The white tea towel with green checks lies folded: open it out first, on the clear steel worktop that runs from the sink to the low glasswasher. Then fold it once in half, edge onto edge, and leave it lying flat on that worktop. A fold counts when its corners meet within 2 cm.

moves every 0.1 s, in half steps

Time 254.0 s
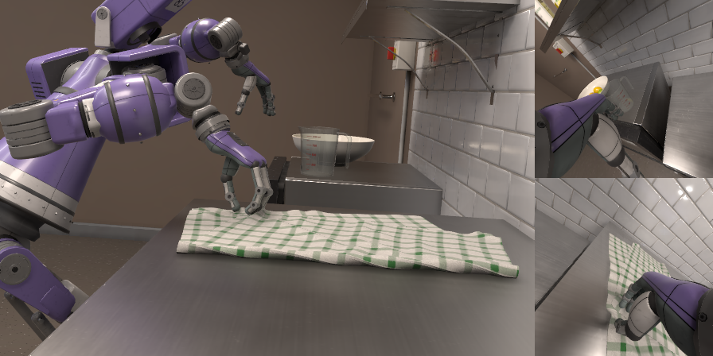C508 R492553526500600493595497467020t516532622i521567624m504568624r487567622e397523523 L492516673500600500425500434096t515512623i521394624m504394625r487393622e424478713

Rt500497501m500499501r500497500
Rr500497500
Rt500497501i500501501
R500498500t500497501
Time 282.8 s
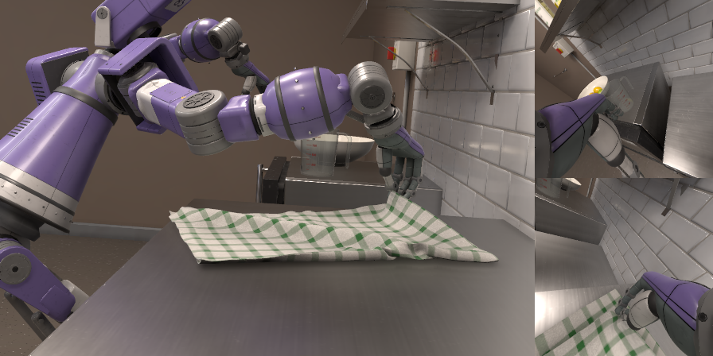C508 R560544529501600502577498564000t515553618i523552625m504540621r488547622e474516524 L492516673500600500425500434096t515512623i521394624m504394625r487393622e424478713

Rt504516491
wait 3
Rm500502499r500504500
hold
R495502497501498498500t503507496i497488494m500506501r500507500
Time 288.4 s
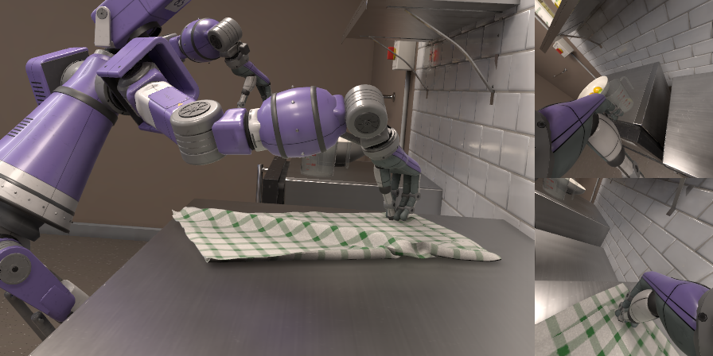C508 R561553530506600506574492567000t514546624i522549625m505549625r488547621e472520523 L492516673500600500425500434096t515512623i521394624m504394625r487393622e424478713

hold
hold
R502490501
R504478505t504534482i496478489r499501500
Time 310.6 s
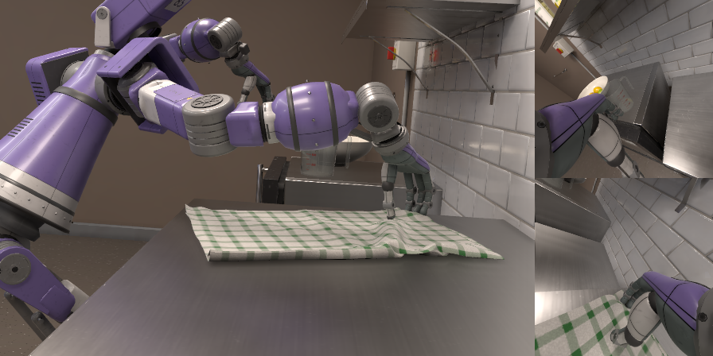C508 R566553535505600498574497567048t515515624i521578625m504578625r488579622e476517525 L492516673500600500425500434096t515512623i521394624m504394625r487393622e424478713

R502502501498498499500
R501504503500494500500t501498500
R502504504500494500500t501496501i500503500m500503500r500503500
R502504504500494500500t500496501
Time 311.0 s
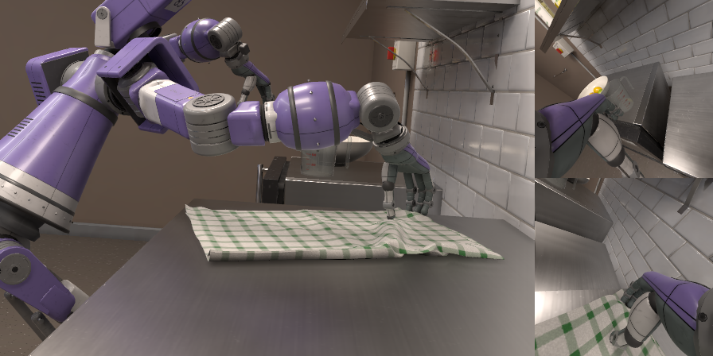C508 R567553536505600497572498569054t515512624i521581625m504581625r488582622e477516526 L492516673500600500425500434096t515512623i521394624m504394625r487393622e424478713

R502504504500494500500t500494500i500504500m500504500r500504500
R502504504500494500500t500495500m500502500r500502500
R502504504500494500500t500493500i500504500m500504500r500504500
R502504504500494500500
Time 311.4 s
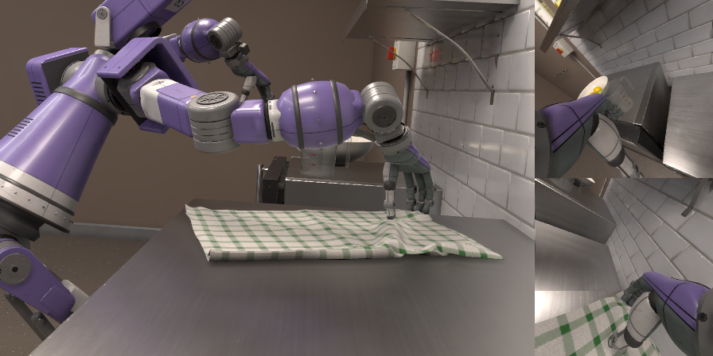C508 R567553537506600497569498573063t515507625i521585625m504585625r488585622e479515526 L492516673500600500425500434096t515512623i521394624m504394625r487393622e424478713

R501504503502496501500t500493499i500504500m500504500r500504500
R501506503502496501500t500494499i500504500m500504500r500504500
R501504503500496500500t501493499i500504500m500504500r500504500
R501504503500496500500i500503500
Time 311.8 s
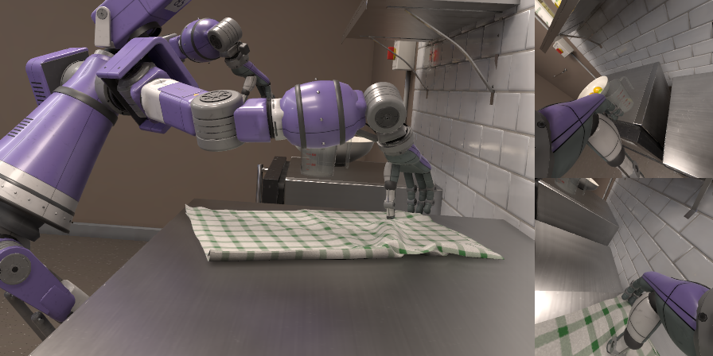C508 R568553538505600498567498575074t515501624i521589625m504590625r487590622e480515527 L492516673500600500425500434096t515512623i521394624m504394625r487393622e424478713

R501504503i500503500
Rt501499500
hold
Rt501501500
Rt501501501i499501500
Rt501502501
R500502500i500502500m500501500r500501500
R499490497
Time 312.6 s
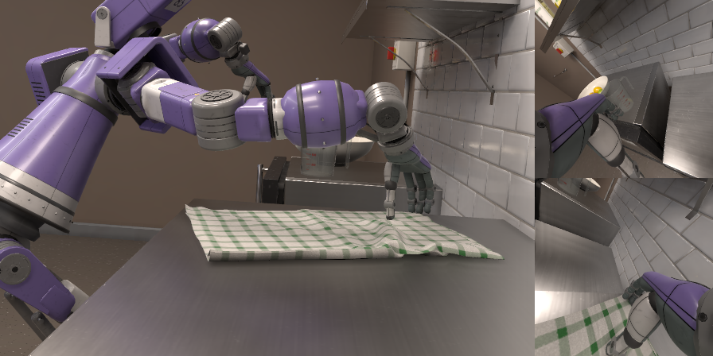C508 R568553539505600498566498575077t515499624i520592625m504591625r487592622e480514527 L492516673500600500425500434096t515512623i521394624m504394625r487393622e424478713

R500478496500502500500t501501500i500501500m500499500r500499500
R499470483500514500500t500498500i500501500m500501500r500501500
R496468467502528501500t500495500i500504500m500505500r500505500
R496472453501540503500t499493500i500507500m500509500r500509500
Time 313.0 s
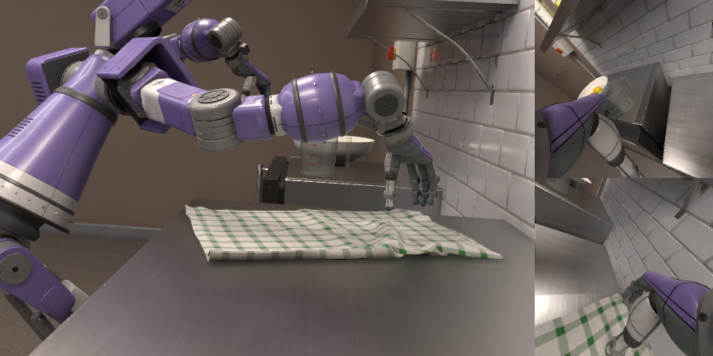C508 R567547535505600498573498568080t515498625i521594625m504593625r487593622e479515527 L492516673500600500425500434096t515512623i521394624m504394625r487393622e424478713

R497476444502548504500
R495478439502550504500
R495480439501550503500t500498499i500503500m500503500r500503500
R495486439501550503500t501494498i500506498m500507500r500506500
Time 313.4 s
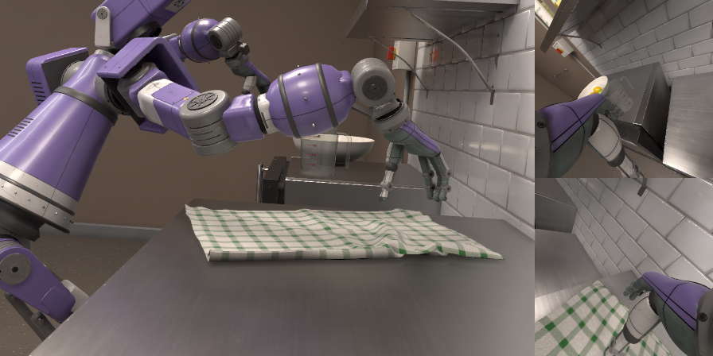C508 R566543524501600498591499542092t515493625i521600625m504600625r487601622e476516525 L492516673500600500425500434096t515512623i521394624m504394625r487393622e424478713

R495492439501548503500i500505499r500506500
R494498438501548503500t500496499e486496492
R495502436501550503500
R495504436501550503500
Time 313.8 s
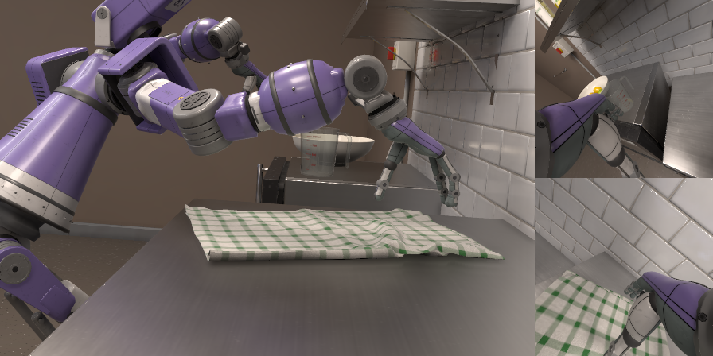C508 R565541508498600500600502501096t515487623i521606624m503607625r487607622e474516523 L492516673500600500425500434096t515512623i521394624m504394625r487393622e424478713

R496506437501550503500
R495506439500548504500
R495506436501548503500
R495506436501548503500
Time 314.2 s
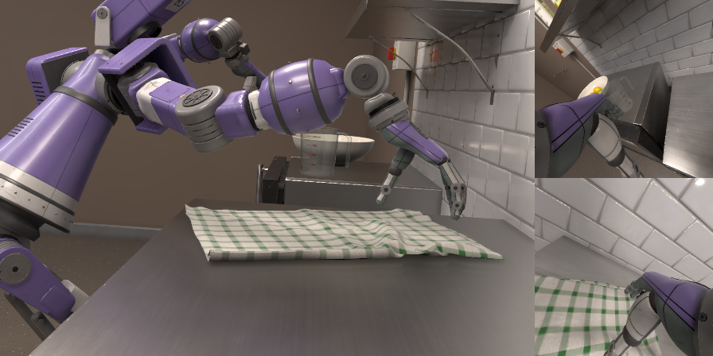C508 R564543495496600502593504465096t515488623i521606624m503607625r487607622e475514524 L492516673500600500425500434096t515512623i521394624m504394625r487393622e424478713

R494506440499548502500
R496504465499530502500
hold
R501500498
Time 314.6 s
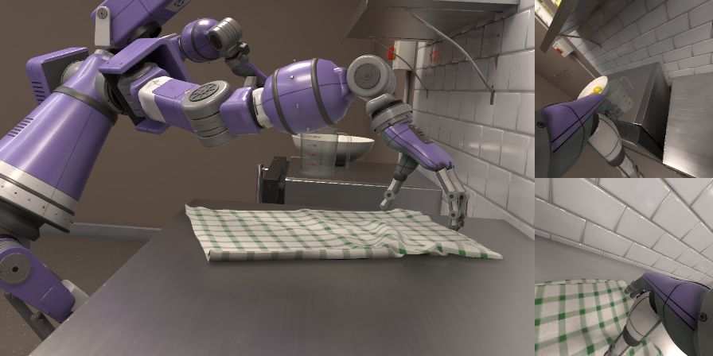C508 R563543486496600503583505444096t515488623i521606624m503607625r487607622e477512525 L492516673500600500425500434096t515512623i521394624m504394625r487393622e424478713

hold
hold
hold
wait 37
R500508500
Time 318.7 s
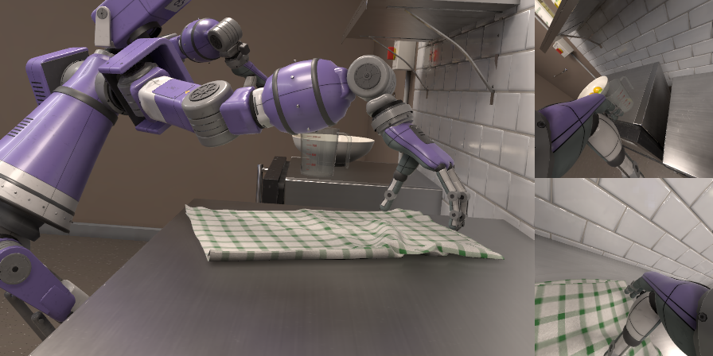C508 R563544486496600503583505445096t515488623i521606624m503607625r487607622e477512525 L492516673500600500425500434096t515512623i521394624m504394625r487393622e424478713

R500524500
R499534497
R500538496
R501530498
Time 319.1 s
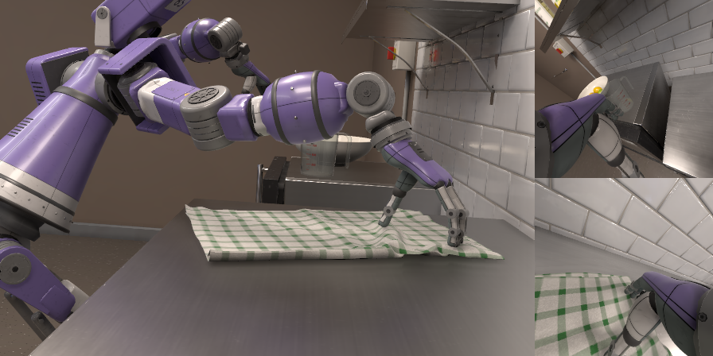C508 R563551486495600503583505445096t515488623i521606624m503607625r487607622e476514525 L492516673500600500425500434096t515512623i521394624m504394625r487393622e424478713

R500516500
hold
R500502500
R500504500m501500500
hold
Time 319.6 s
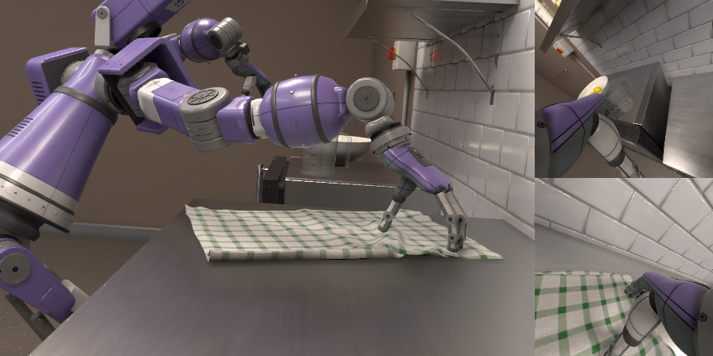C508 R563552486496600503583505445096t515488623i521606624m503606625r487607622e476515525 L492516673500600500425500434096t515512623i521394624m504394625r487393622e424478713

hold
Rm501500501
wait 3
R503504499m500499500
R508504498501498503500
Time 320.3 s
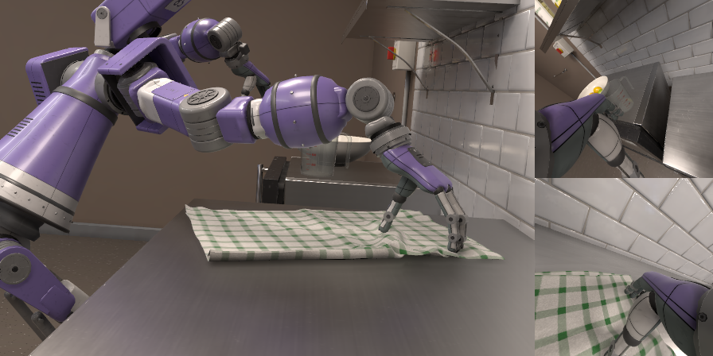C508 R563552486496600502583505445096t515488623i521606624m504606625r487607622e476515525 L492516673500600500425500434096t515512623i521394624m504394625r487393622e424478713

R512504500
R512504500502496501500
R511504497
R511504497
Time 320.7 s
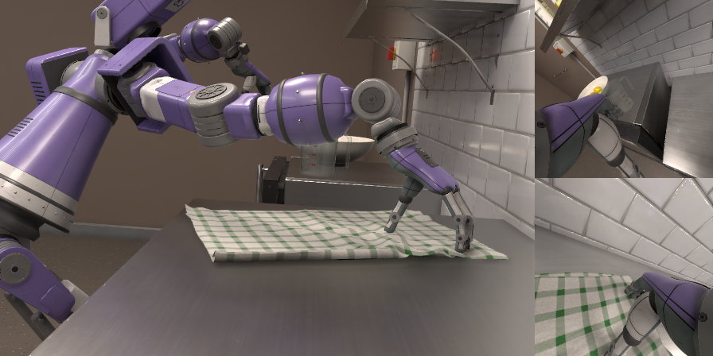C508 R565552485496600503584505446096t515488623i521606624m504605625r487607622e479512526 L492516673500600500425500434096t515512623i521394624m504394625r487393622e424478713

R510504499501496503500m501502500
R508504498
R507504500
R505504499
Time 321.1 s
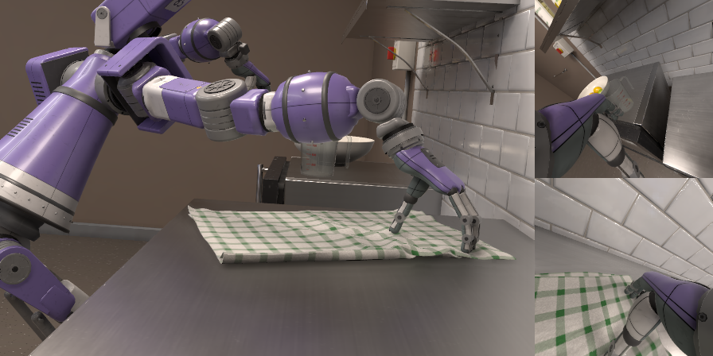C508 R568552485495600502585505448096t515488623i521606624m504606625r487607622e482510528 L492516673500600500425500434096t515512623i521394624m504394625r487393622e424478713

Rm501502501
hold
hold
Rm500502500
hold
hold
hold
Rm500501500
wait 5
Rm500500499
hold
Rm499500500
hold
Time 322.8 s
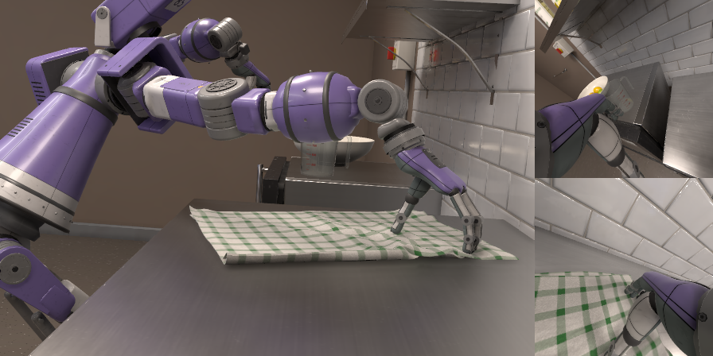C508 R568552485495600502585505448096t515488623i521606624m504607625r487607622e483510529 L492516673500600500425500434096t515512623i521394624m504394625r487393622e424478713

hold
hold
hold
hold
hold
hold
Rm500499501
hold
hold
hold
hold
hold
hold
Rm500499500
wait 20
Rm500498501
hold
hold
hold
hold
hold
hold
hold
hold
hold
hold
hold
hold
hold
hold
hold
hold
hold
hold
R494484499t500505501i500495501m500497500r500498500
R489466495502498501500t500508501i500492501m500493500r500493500
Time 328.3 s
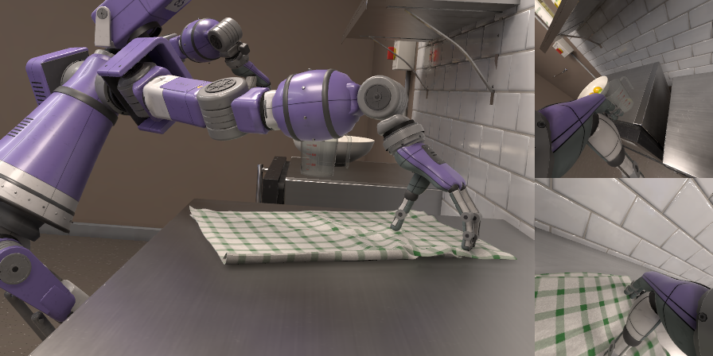C508 R567551485495600502585505448096t515489623i521605624m504605626r487606622e483509529 L492516673500600500425500434096t515512623i521394624m504394625r487393622e424478713

R485464491498486499500t500509501i500492501m500489500r500488500
R480476483497474498500t500507501i500494501m500490500r500489500
R476486478496468495500t500506500i500494500m500495500r500495500
R473492474496468495500t500504501i500498501m500501500r500496500
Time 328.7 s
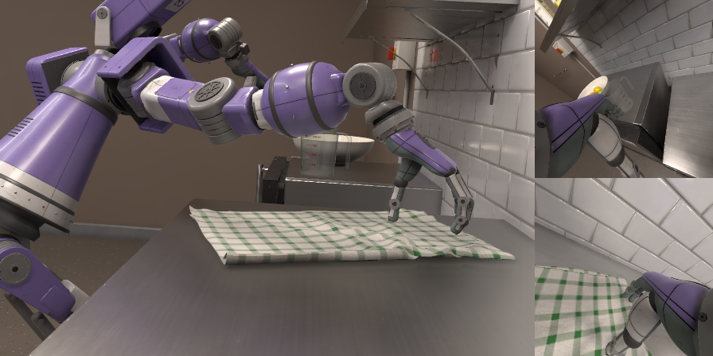C508 R563545481498600500594502465079t515500624i521594626m504594626r487594622e480511527 L492516673500600500425500434096t515512623i521394624m504394625r487393622e424478713

R473492474495468497500t500514501i500493501m500498500r500499500
R474492477495470497500t500502500i501500500m500499500
R485494486497482498500t501510500i500494500m500496500
Rt500494499i500504499m500499500
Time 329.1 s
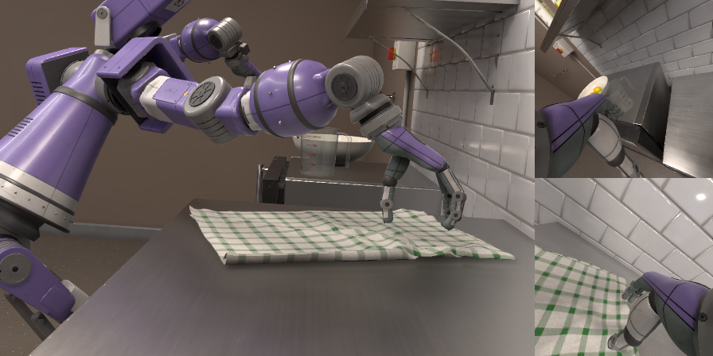C508 R559543477500600497598499482068t515508625i521590626m504592626r487593622e479510526 L492516673500600500425500434096t515512623i521394624m504394625r487393622e424478713

Ri500502499
R500500500500500500500
R500500500
hold
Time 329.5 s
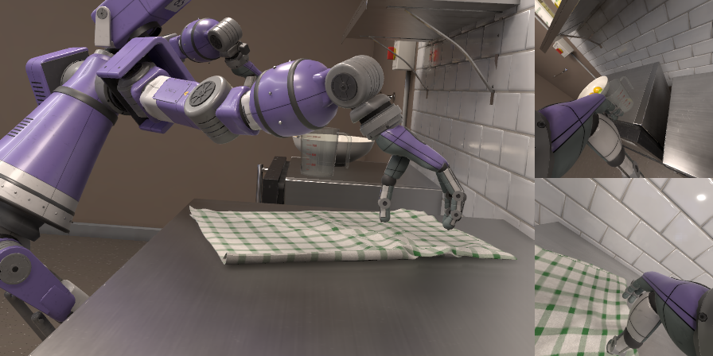C508 R559543477500600497598499482076t515502624i521593625m504592626r487593622e479510526 L492516673500600500425500434096t515512623i521394624m504394625r487393622e424478713

R500504500
R501518503
R501534505
R501542505501502498500
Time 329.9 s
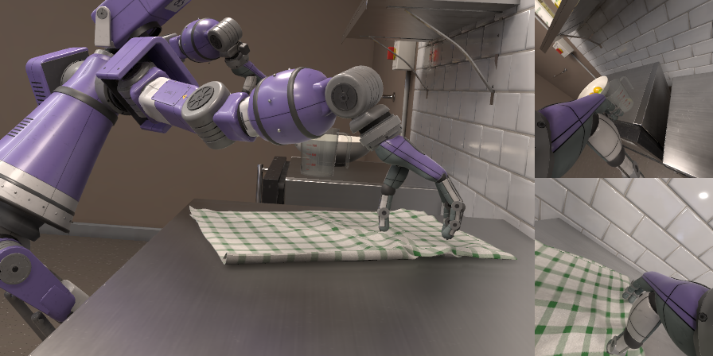C508 R559547477500600497598499482076t515501624i521593625m504592626r487593622e478513525 L492516673500600500425500434096t515512623i521394624m504394625r487393622e424478713

R501540505
R501524505
R501512503
R500506500
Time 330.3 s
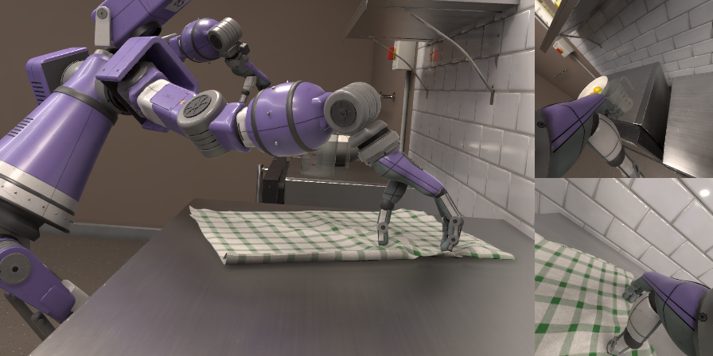C508 R559553478501600497598498481076t514501624i521593625m504592626r487593622e476517525 L492516673500600500425500434096t515512623i521394624m504394625r487393622e424478713

hold
R498506499
Rt501500500
hold
R499506497
Rt502499500
hold
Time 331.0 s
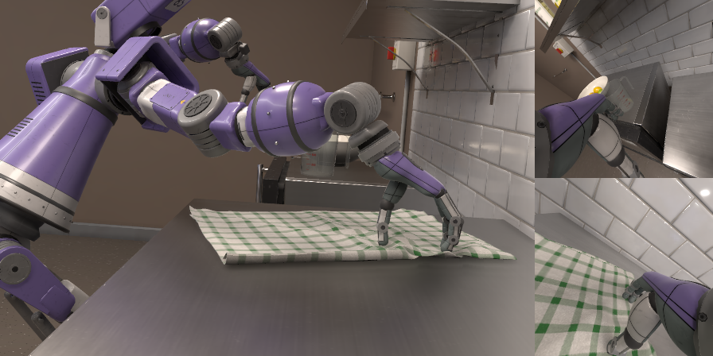C508 R559553478501600497598499481077t514501624i521593625m504592625r487593622e476516525 L492516673500600500425500434096t515512623i521394624m504394625r487393622e424478713

Rt502498500i500501500m500503499r500502500
R501502498498502499500
R504502498t502497500i500502500m500504499
R504502498498500499500t502496500i500503500m500503500r500502500
R504504498i500502500m500501501
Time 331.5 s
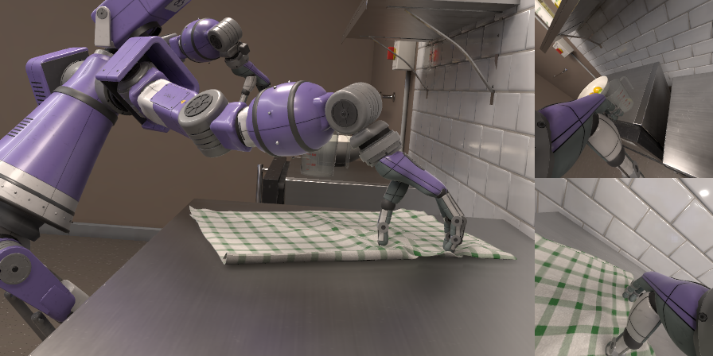C508 R560553478501600496598498480082t515498624i521595625m504596624r487595622e476516525 L492516673500600500425500434096t515512623i521394624m504394625r487393622e424478713

R504504498t501496500i500502500m500501501r500503500
Rr500502500
R502504497
R501504494500502500500
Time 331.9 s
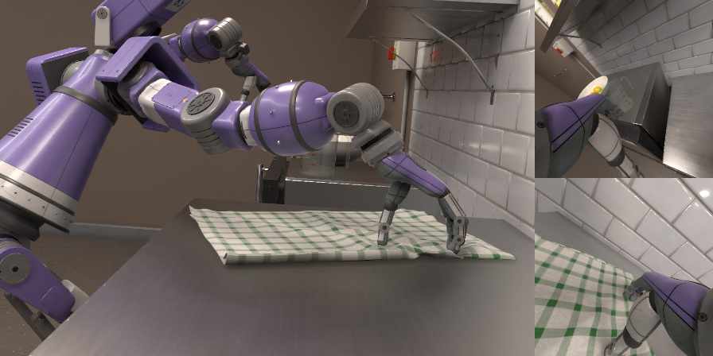C508 R560553478501600496598498481087t516495624i521597625m504597625r487598622e478515526 L492516673500600500425500434096t515512623i521394624m504394625r487393622e424478713

R500504493
R498504492498502499500t499500501
R499504490t499501501
R499506490500502500500t498502501
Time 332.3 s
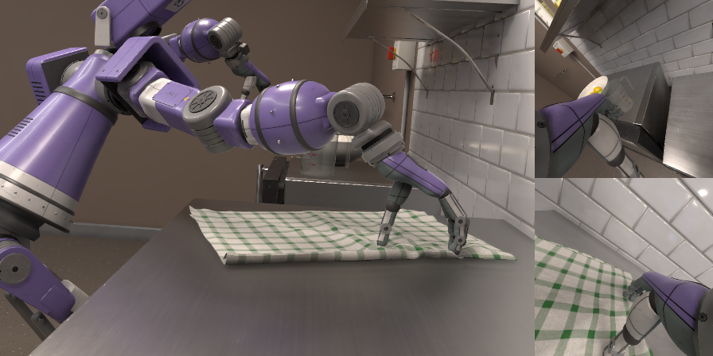C508 R560553477501600496598498479088t517493625i521597625m504597625r487598622e478514526 L492516673500600500425500434096t515512623i521394624m504394625r487393622e424478713

R499506490500504500500t498504501i500497501m500499500r500496500
Rt499511502i500494501m500497500r500494500
Rt499518502i500491501m500495500
R499506495t500523502i499489501m500494500
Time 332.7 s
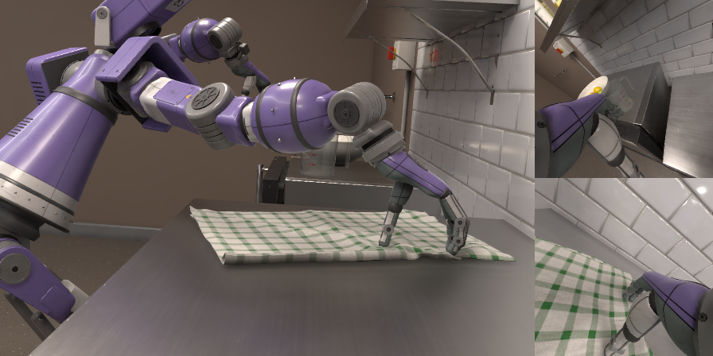C508 R560553476501600496597498478079t516499626i521591626m504594625r487593622e479513527 L492516673500600500425500434096t515512623i521394624m504394625r487393622e424478713

R500506496t500518501i499493500m500496500r500498500
Rt500509500i500498500r500497500
Rt500501499i500502499r500497500
Rt500498499r500497500
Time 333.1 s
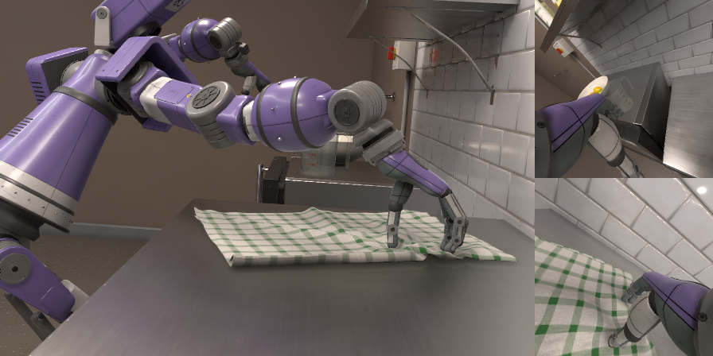C508 R560552476500600496597499478064t515509626i521586626m504590625r487590622e480513527 L492516673500600500425500434096t515512623i521394624m504394625r487393622e424478713

Rt500498499i500502499r500497500
Rt500498499m500499500r500496500
hold
R498502496i500499500m500498500r500496500
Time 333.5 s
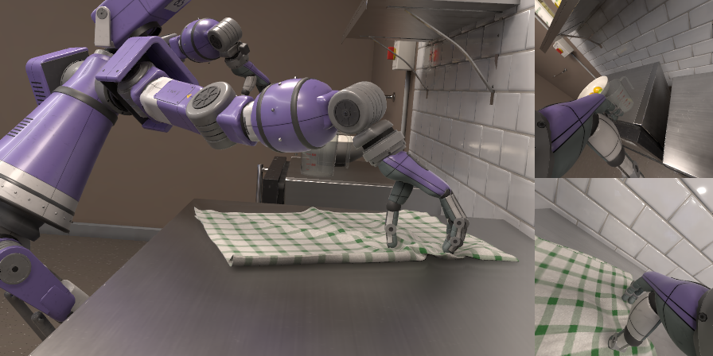C508 R561553476501600496597498478067t515507625i521587625m504590625r488586622e479513527 L492516673500600500425500434096t515512623i521394624m504394625r487393622e424478713

R498494496m500498500
R496472502t500499500
R492442509t500498500i500502500m500501500r500503500
R490444508t500497500i500504500m500502500r500507500
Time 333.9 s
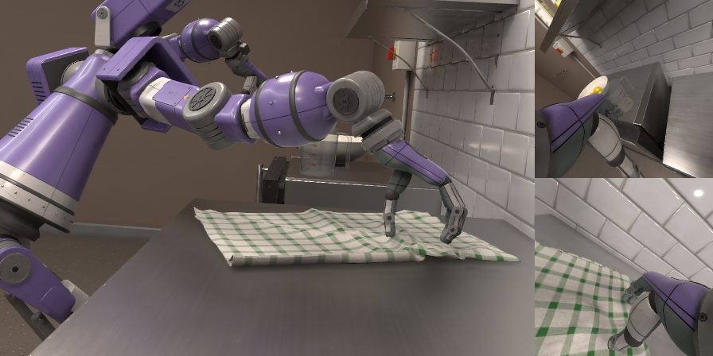C508 R559546476501600496597498478067t515506625i521587625m504588625r488584622e478513526 L492516673500600500425500434096t515512623i521394624m504394625r487393622e424478713

Rm500503500r500508500
R499496502r500505500
Rm500501500
R500500500t500498500i500502500m500502500r500502500
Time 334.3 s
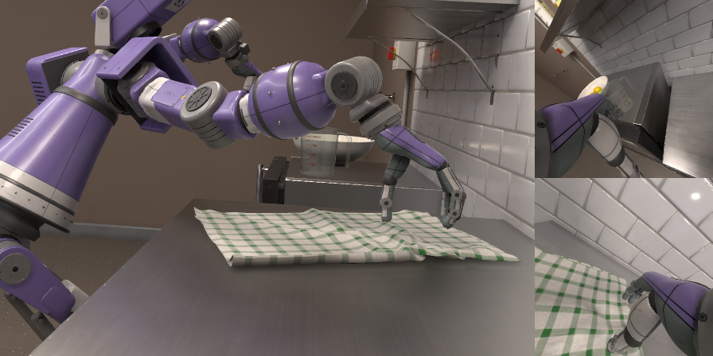C508 R559543477501600496597498477072t515503625i521590625m504591625r488591622e477513525 L492516673500600500425500434096t515512623i521394624m504394625r487393622e424478713

R501512503t500497500r500502500
R501530505501496498500i500502500
R498542508
R498546508501496498500
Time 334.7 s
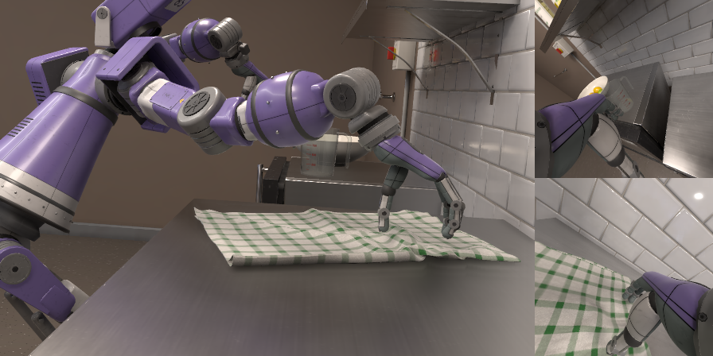C508 R559548478502600496598497479077t515500625i521592626m504592625r487593622e475516524 L492516673500600500425500434096t515512623i521394624m504394625r487393622e424478713

R499534506
R500518504500498500500
Ri500499500m500499500r500498500
R498506499t501506501i500496501m500498500r500494500
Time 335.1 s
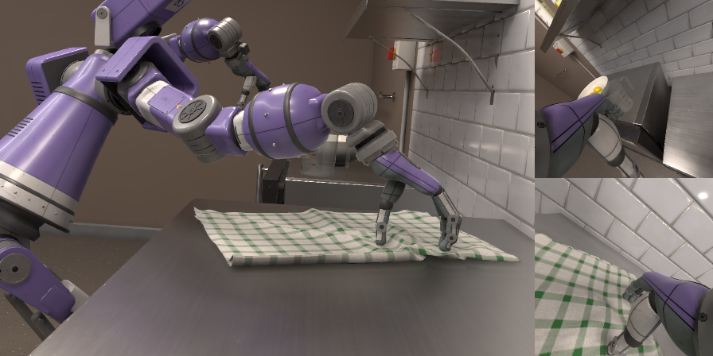C508 R559553479502600496598497481077t513500625i521592626m504592625r487593622e474519524 L492516673500600500425500434096t515512623i521394624m504394625r487393622e424478713

Rt502511501i500494501m500496500
Rt502513501i500493501
Ri500496500
Rt502508500m500498500r500499500
